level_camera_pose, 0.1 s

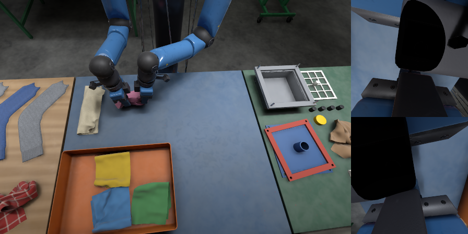R -188 656 342, 16 99 -7, 18 -10 -98, 7. L -111 656 359, -17 98 -13, -18 10 98, 8. Base. Camera 704, 5 92 39, 100 -6 0
R453664336516599493518490402007 L472664340483598487482510598008 B500500500

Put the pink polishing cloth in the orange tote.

R453664335516598492518489402006 L472664339483597486481511598004
